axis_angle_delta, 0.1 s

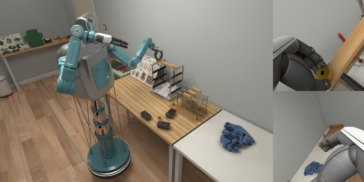R 419 -196 1549, 35 80 -49, 92 -39 1, 96, tips 15 -12 123, 21 106 124, 4 106 125. L 377 611 1127, 1 0 -100, -68 -73 -1, 20, tips 15 -28 124, 24 -64 126, 6 -62 125. Base. Camera 952 -1103 1871, -38 76 -52, 91 40 -8

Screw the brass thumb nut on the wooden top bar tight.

right position: 0.0 0.0 0.0
left position: 0.0 0.0 0.0; rotation: 0.01 0.00 -1.00 1.5; gripper: 0.4; thumb: 0.3 -2.9 -1.1; index: -0.2 1.5 -0.5; middle: -0.1 1.2 -0.6
base: 0.0 0.0 0.0
